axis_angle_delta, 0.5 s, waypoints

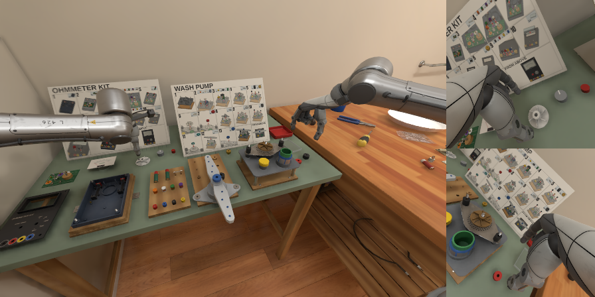R 612 -390 155, 0 0 -100, 90 44 0, 49, tips 11 6 134, 17 95 136, 7 47 80, -11 43 71. L 725 227 83, 0 0 -100, -93 -38 0, 48, tips 11 -7 134, 17 -95 135, 6 -47 80, -11 -44 71. Base. Camera 141 -16 460, 80 -13 -59, -16 -99 0

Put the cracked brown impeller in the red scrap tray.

right position: 0.9 12.4 1.3; rotation: -0.01 0.06 -1.00 3.3; gripper: 2.3; thumb: 0.3 1.9 0.0; index: -0.1 -1.9 0.0; middle: 0.0 0.0 -0.1; ring: 0.0 0.0 0.0
left position: 0.1 0.0 -0.1; gripper: 2.1; thumb: 0.3 -1.9 0.0; index: -0.1 1.9 0.0; middle: 0.0 0.0 0.1; ring: 0.0 0.0 0.0
base: 0.0 0.0 0.0
